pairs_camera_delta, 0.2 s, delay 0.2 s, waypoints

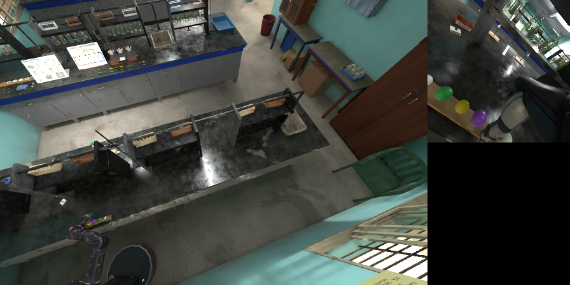R -1121 702 1437, 0 45 89, -26 -86 43, 75, tips 13 -4 104, 18 83 105, 3 83 105, -10 83 102, -24 84 88. Base. Camera 1736, 0 -45 -89

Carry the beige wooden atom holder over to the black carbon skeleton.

position x=-50 y=+15 z=+8 rotation rx=+0.0 ry=-1.6 rz=-2.7 grip=-1 thumb thumb_x=+0 thumb_y=+1 thumb_z=+0 index index_x=+0 index_y=+0 index_z=+0 middle middle_x=+0 middle_y=+0 middle_z=+1 ring ring_x=+0 ring_y=+0 ring_z=+0
